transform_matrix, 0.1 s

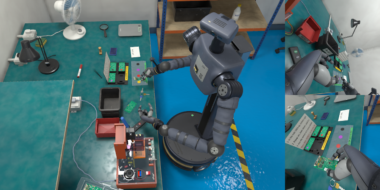R 380 -315 99, 79 14 -60, -16 -90 -41, 19, tips 15 24 124, 16 70 125, 7 45 63, -10 43 56, -22 42 51. L 459 -18 183, -24 -97 7, -90 25 36, 27, tips 15 -17 124, 15 -76 125, 6 -43 74, -10 -41 66, -21 -39 59. Base. Camera 758 838 1542, -19 -56 -81, -95 32 0
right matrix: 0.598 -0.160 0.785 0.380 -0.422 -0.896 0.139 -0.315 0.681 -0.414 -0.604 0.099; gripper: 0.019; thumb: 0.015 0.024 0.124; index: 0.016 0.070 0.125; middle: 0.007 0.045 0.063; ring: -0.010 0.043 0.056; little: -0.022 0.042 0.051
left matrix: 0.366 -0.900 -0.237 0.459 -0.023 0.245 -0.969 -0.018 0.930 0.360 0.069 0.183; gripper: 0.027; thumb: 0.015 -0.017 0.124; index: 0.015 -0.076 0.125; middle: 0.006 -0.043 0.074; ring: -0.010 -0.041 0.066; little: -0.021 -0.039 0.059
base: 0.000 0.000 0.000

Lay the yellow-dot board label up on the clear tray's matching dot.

right matrix: 0.665 -0.224 0.713 0.380 -0.354 -0.934 0.037 -0.329 0.657 -0.277 -0.701 0.080; gripper: 0.003; thumb: 0.015 0.035 0.121; index: 0.016 0.059 0.122; ring: -0.010 0.043 0.055; little: -0.021 0.042 0.051
left matrix: 0.223 -0.940 -0.257 0.461 -0.084 0.244 -0.966 0.004 0.971 0.237 -0.024 0.182; thumb: 0.015 -0.018 0.124; middle: 0.007 -0.043 0.075
